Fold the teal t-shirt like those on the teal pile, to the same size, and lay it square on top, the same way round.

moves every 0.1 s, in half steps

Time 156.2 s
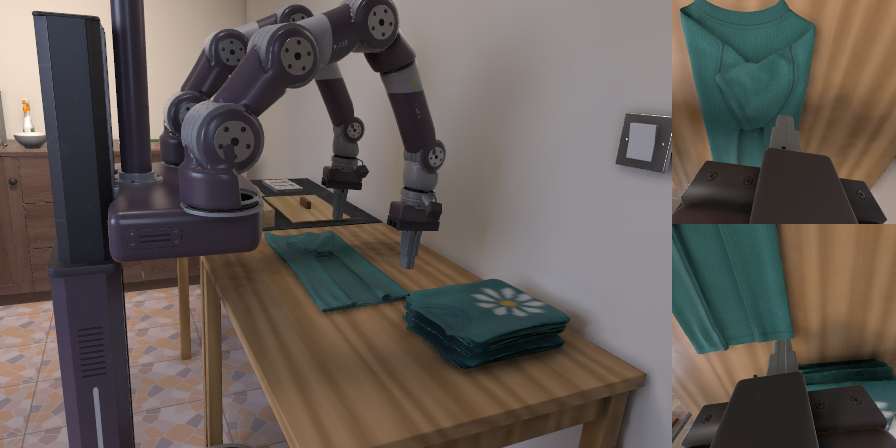C517 R542594495493600497592507538000e511480476 L507591569494600497595507530000e475476555

hold
hold
B496501500
B484504500
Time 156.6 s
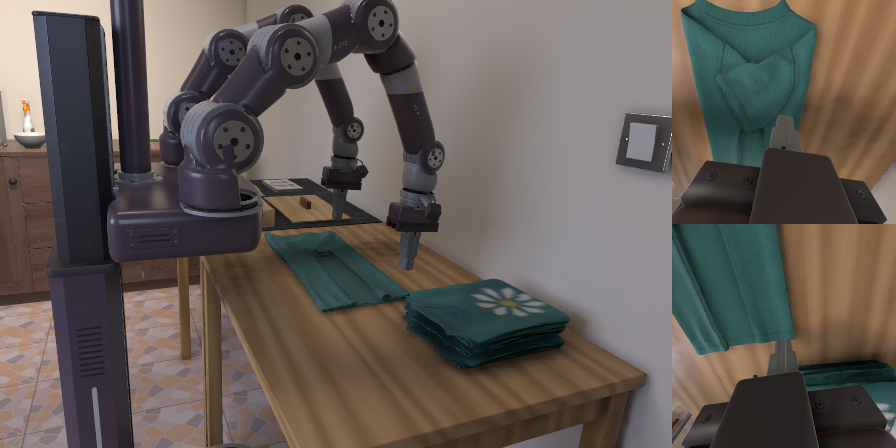C517 R541594495493600497592508538000e511480476 L506591569493600497595507530000e474476555

B469507500
L488494497 B461509500
B461510500
B471507500
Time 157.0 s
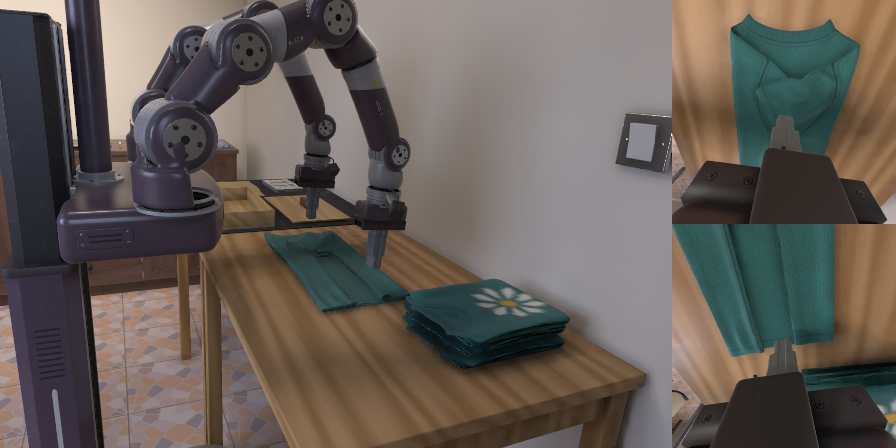C517 R523593492494600497592507538000e495480474 L488590566494600497595506530000e458476552

B487503500
R513506501
hold
hold
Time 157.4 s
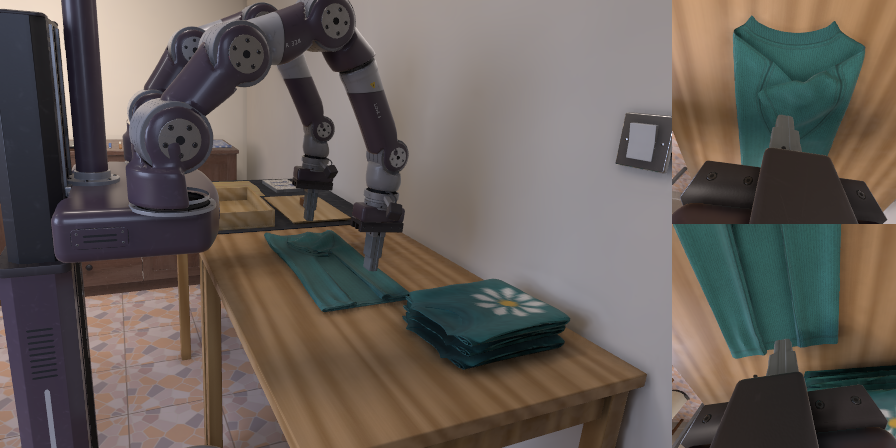C517 R523594492493600497592508538000e492480473 L488592566493600497595507530000e456476552

hold
hold
hold
hold
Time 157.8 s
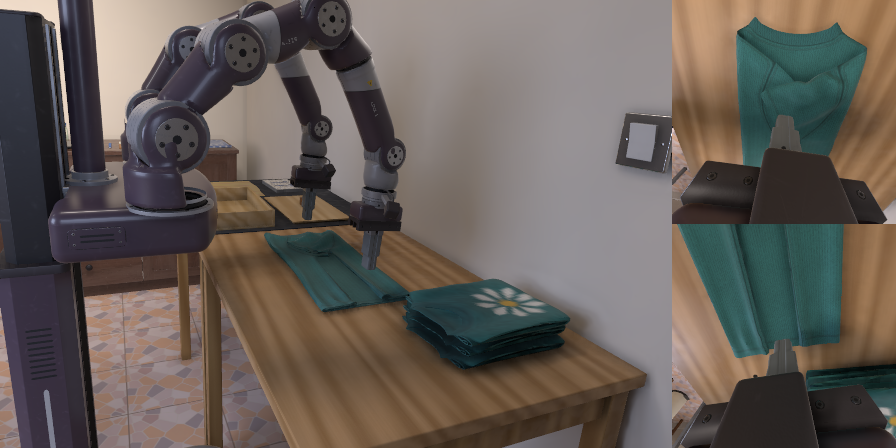C517 R523594492494600497592507538000e492480473 L487591566494600497595507530000e455476552

R500498500 L500498500
R498488499e500490500 L498488499e500490500
R496470498e502474501 L496472498e502474501
R496458498e502462501 L496458498e502462501
